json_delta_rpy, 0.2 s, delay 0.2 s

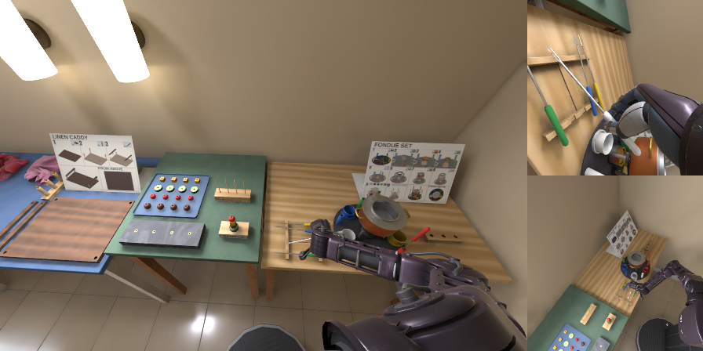R 379 -336 127, -9 -48 -87, 99 -11 -4, 8, tips 13 28 105, 18 50 106, 3 48 105, -10 44 103, -23 45 92. Base. Head -17 47. Camera 126 -27 822, 65 -20 -73, -29 -96 0

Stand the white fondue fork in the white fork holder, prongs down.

{"arm": {"position": {"x": -9.3, "y": -18.0, "z": 15.9}, "rotation": {"roll": -7.6, "pitch": 1.2, "yaw": 2.7}, "grip": 0.00}}
